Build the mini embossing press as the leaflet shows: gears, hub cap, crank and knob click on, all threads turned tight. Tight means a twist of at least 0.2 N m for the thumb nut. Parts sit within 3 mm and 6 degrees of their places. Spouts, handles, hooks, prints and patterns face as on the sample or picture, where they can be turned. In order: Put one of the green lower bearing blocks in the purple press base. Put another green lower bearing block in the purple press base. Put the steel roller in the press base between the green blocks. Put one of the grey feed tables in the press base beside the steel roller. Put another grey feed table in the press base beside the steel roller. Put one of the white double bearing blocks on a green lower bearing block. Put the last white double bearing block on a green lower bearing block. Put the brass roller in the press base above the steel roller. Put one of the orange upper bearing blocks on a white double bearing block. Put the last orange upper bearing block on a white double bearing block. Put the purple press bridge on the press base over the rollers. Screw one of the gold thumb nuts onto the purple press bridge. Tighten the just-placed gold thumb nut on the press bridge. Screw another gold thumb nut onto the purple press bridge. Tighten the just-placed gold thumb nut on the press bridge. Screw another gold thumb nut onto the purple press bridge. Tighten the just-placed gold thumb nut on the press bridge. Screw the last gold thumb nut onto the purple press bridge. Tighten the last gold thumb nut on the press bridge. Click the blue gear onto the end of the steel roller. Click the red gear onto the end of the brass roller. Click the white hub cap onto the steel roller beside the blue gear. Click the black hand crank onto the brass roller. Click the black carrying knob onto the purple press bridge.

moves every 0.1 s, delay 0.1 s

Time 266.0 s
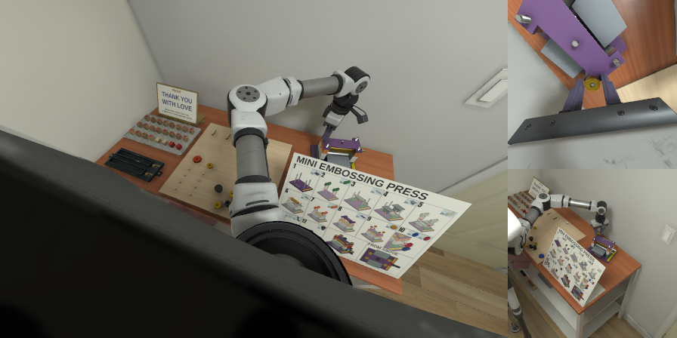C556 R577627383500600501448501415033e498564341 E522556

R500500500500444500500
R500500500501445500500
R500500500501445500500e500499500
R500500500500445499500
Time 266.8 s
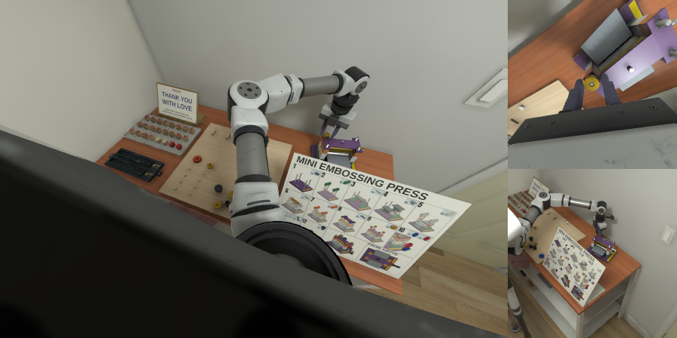C556 R577627384500600501585500448033e498561341 E522556

R500500500500444500500
R500500500500445500500
R500500500501445500500
R500500500501445500500
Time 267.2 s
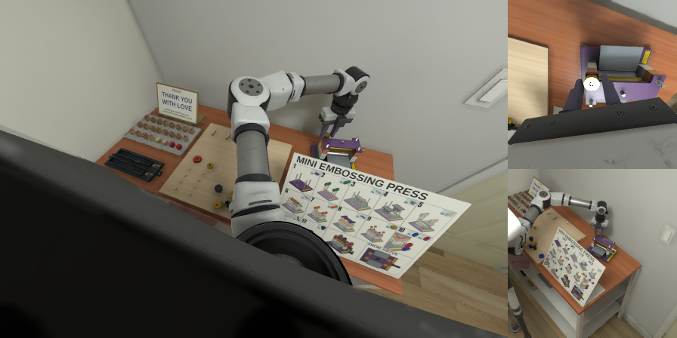C556 R577627383500600501597500524033e498559341 E522556

R500499500500445500500
R500500500500445499500
R500500500500445500500
R500500500500448500500
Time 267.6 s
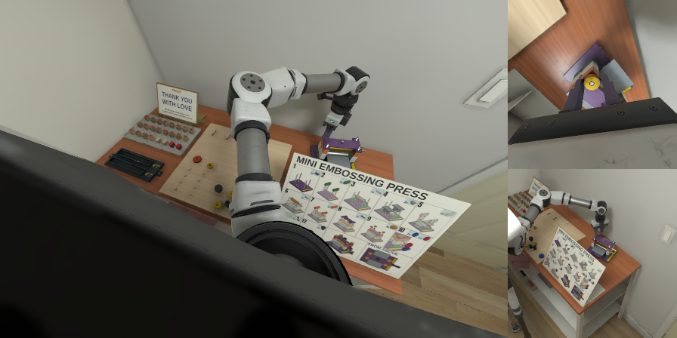C556 R577627383500600501552499585033e499556340 E522556

R500499500500466500500
hold
R500500500500498500500
R500500500500500500467
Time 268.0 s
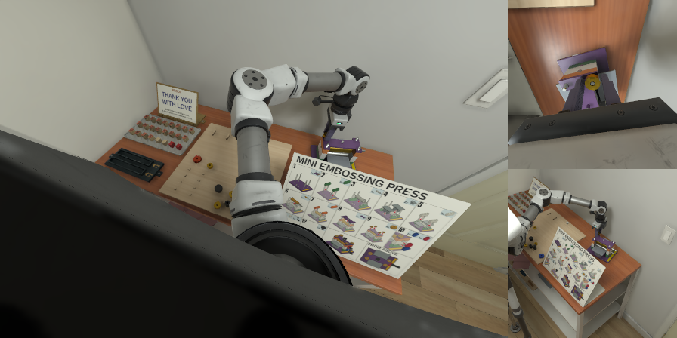C556 R577627383500600501514499599033e499554340 E522556

hold
hold
hold
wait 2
R500500500500504500500
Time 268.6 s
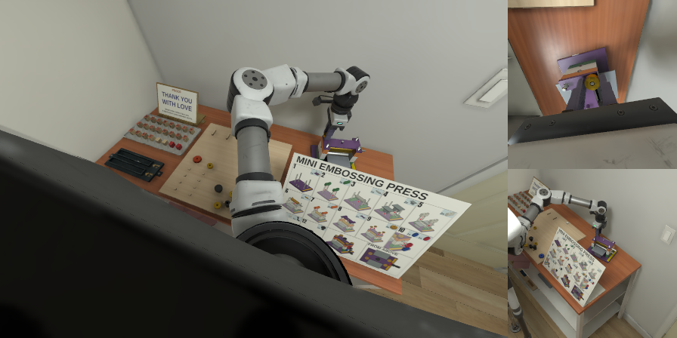C556 R577627384500600501514499599026e499554340 E522556

R500500500500522500500
R500500500500542500500
R500500500500553500500
R500500500500555500500
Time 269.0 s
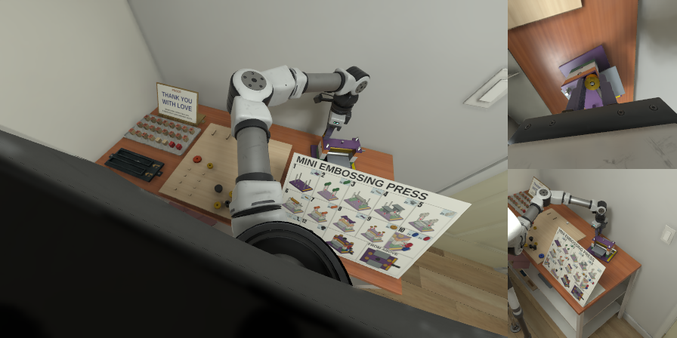C556 R577627383500600501543499590026e499555340 E522556

R500500500500555500500
R500500500500555500500
R500500500500555501500
R501500500500555501500
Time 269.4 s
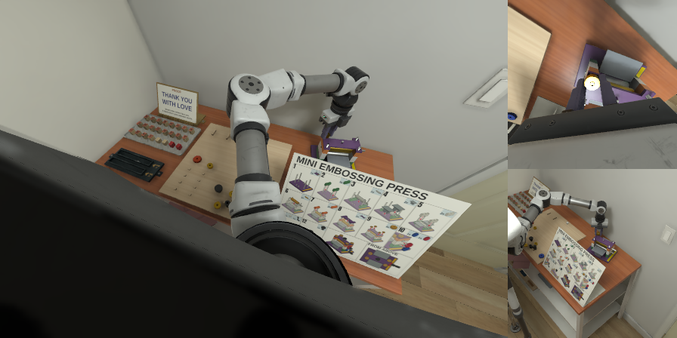C556 R577627383501600501594499534026e498558341 E522556

R501500500500555501500
R501500500500556501500
R501501500500556501500
R501501500500555500500
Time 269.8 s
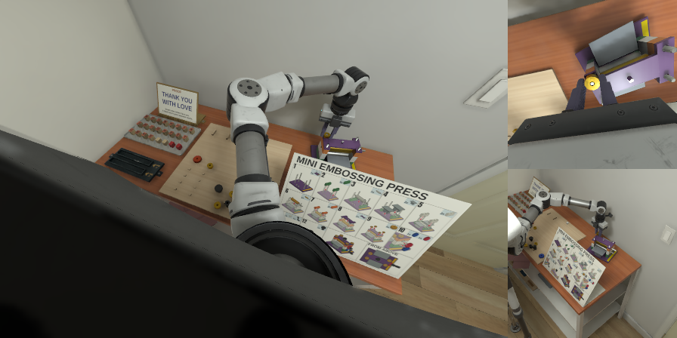C556 R577627383500600501591500458026e498560341 E522556

R501500500500555500500
R501500500500556500500
R502500500500556501500
R502500500500555501500
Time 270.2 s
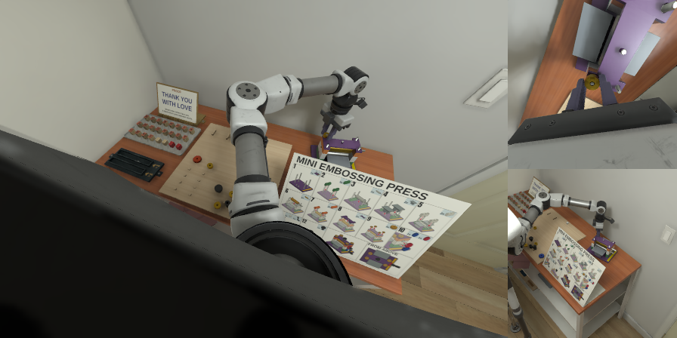C556 R577627384501600501534501406026e497562341 E522556

R502501499500555500500
R502501499500556500500
R502501499500556500500
R502501499499555500500
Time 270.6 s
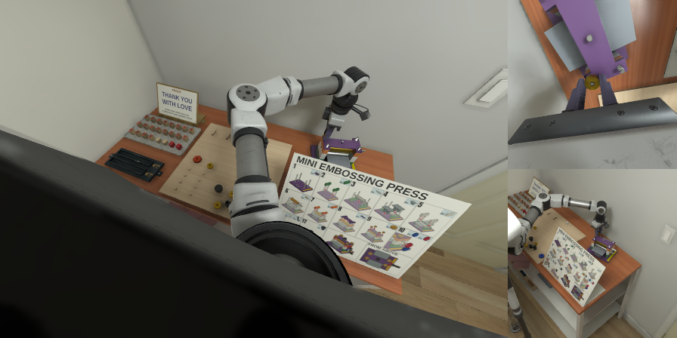C556 R577627384500600501458501409026e498563341 E522556

R502501499499555500500
R501501499499556500500
R501501499499556500500
R501501499499556501500
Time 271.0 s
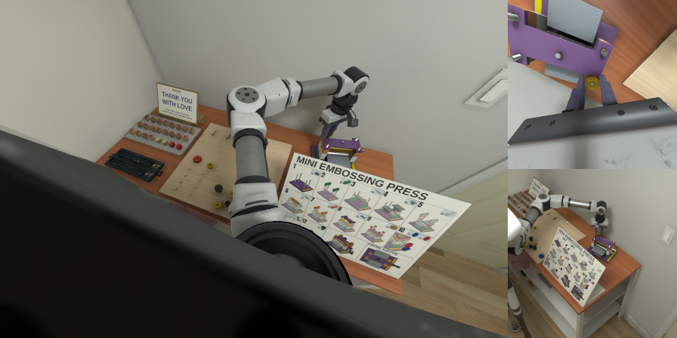C556 R577627384500600501406501466026e497565341 E522556

R501501498500555501500
R501501498500555501500
R501501499500555501500
R501501499499552501500
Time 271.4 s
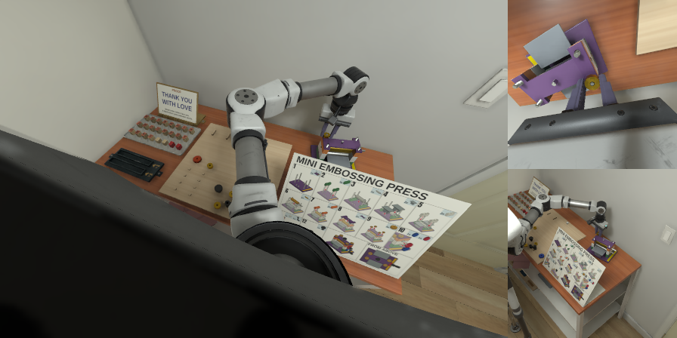C556 R577627384501600502409500542026e497566341 E522556

R501501499499534501500
R501500499500514501500
hold
R500500499500500500500
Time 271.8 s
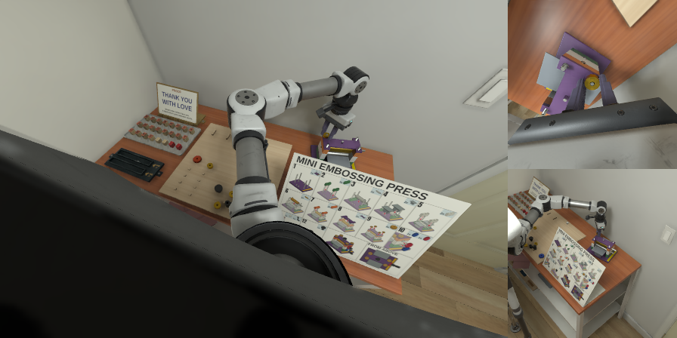C556 R577627384500600501440499580026e497567342 E522556

hold
R500500499500500500510
R501500499500500500507
hold
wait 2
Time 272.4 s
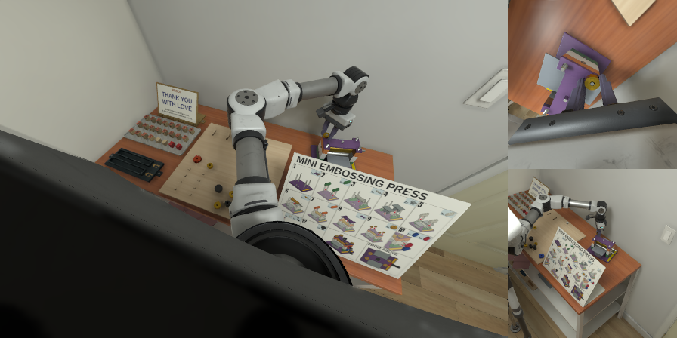C556 R577627384500600501441499581033e497567342 E522556

hold
R499500500500496500500
R499500500500478500500e499502500
R500500500500458500500
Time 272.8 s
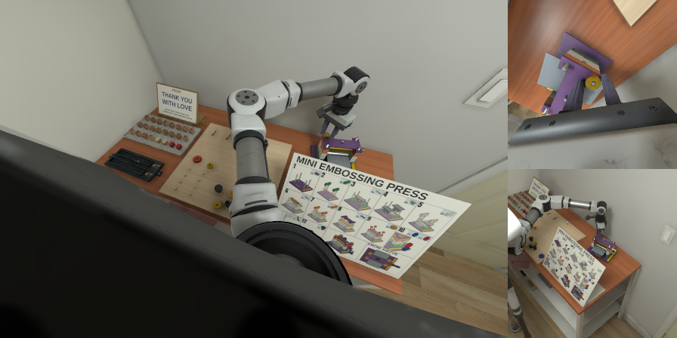C556 R577627383500600501439499579033e497567342 E522556

R500500500500447500500
R500500500500445500500
R500500500500445500500
R500500500500445500500
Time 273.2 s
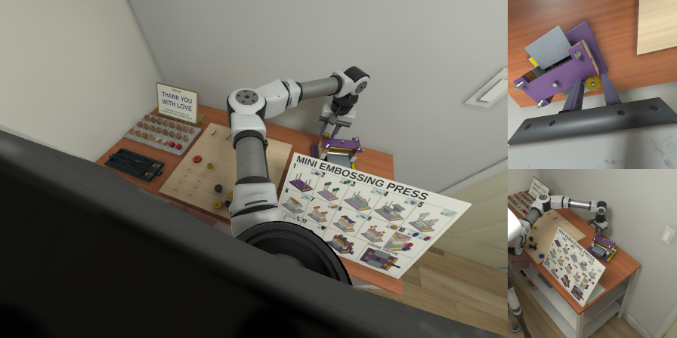C556 R577627383500600501403500525033e497566342 E522556

R500500500500444500500
R500500500501444500500
R500500500501445500500
R500500500500445499500
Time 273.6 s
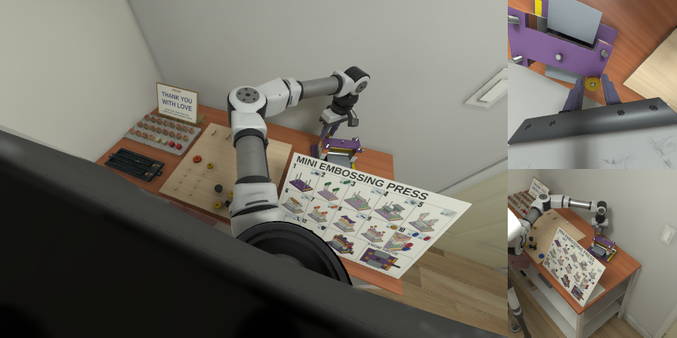C556 R577627383500600501414500449033e498565341 E522556

R500500500500445499500
R500500500500445500500
R500500500500445500500e500501500
R500500500500444500500
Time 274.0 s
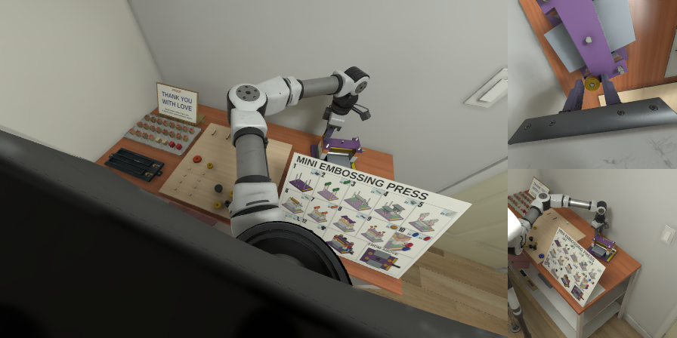C556 R577627383500600501475501403033e498563341 E522556

R500501500500444500500
R500500500501445500500
R500500500501445500500
R500500500500445499500
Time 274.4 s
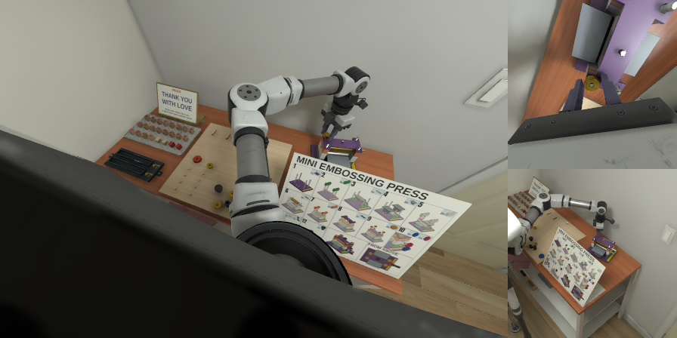C556 R577627383500600501551501414033e498563341 E522556

R500500500500445499500
R499500501500445500500
R500500500500445500500
R500500500500444500500
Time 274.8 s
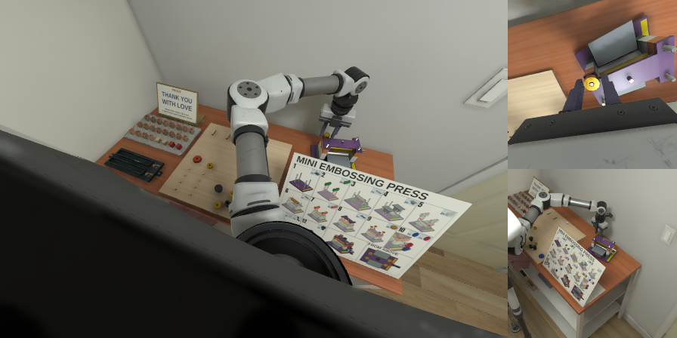C556 R577627383500600501597500475033e498561341 E522556

R500500500500444500500
R500500500500445500500
R500500500500445500500
R500499500500445500500
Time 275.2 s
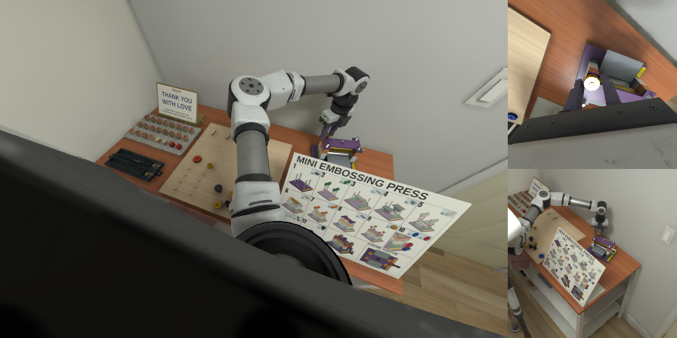C556 R577627383500600501586500551033e499558341 E522556

R500499500501445500500
R500500500501448500500
R500500500500466500500
hold
